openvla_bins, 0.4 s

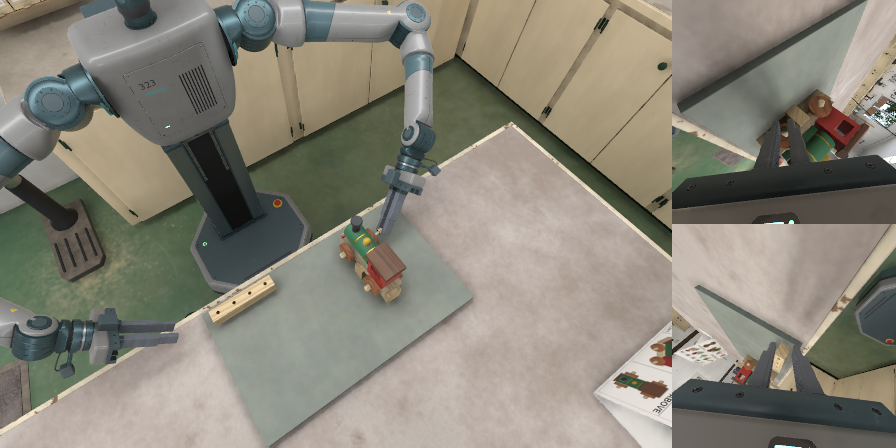R -399 262 929, 77 14 63, -51 -47 72, 30. L 131 13 1053, -33 93 17, 44 31 -84, 14. Base. Camera 1008, -3 -46 -88

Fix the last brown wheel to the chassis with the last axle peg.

128 128 128 128 128 128 60 124 130 127 128 128 128 0 128 128 128
